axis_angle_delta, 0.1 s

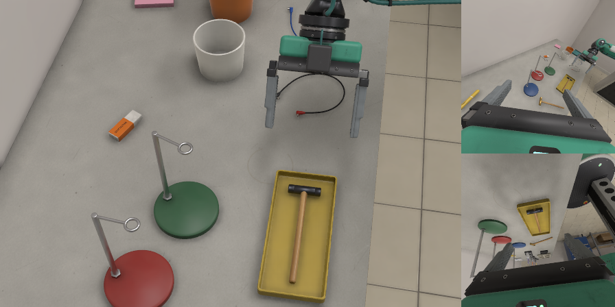R 442 -512 130, 8 67 -74, -99 12 0, 110. L 588 -4 313, 33 -81 -48, -90 -43 10, 110. Camera 492 119 888, 7 -60 -80, -100 -6 -4

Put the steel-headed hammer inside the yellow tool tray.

done
